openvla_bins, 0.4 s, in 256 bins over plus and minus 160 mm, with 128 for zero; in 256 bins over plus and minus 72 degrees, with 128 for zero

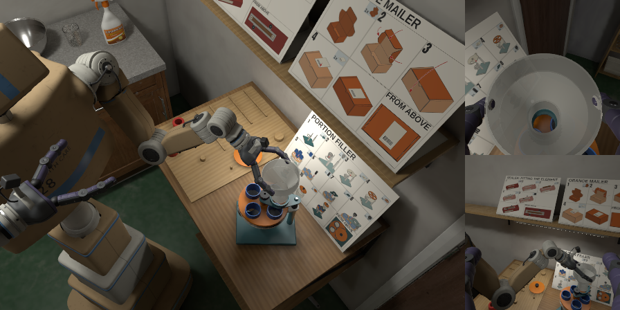R -293 17 744, 61 -61 51, 79 50 -36, 126, tips 0 -74 146, 0 74 147. L 138 60 1124, 72 64 28, -46 73 -51, 105, tips 0 62 146, 0 -60 147. Base. Camera 1289, 0 -57 -82

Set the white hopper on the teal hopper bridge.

128 128 128 128 128 128 255 128 128 128 128 128 128 129 130 132 127 129 128 183 128 128 128 128 128 128 128 128 128
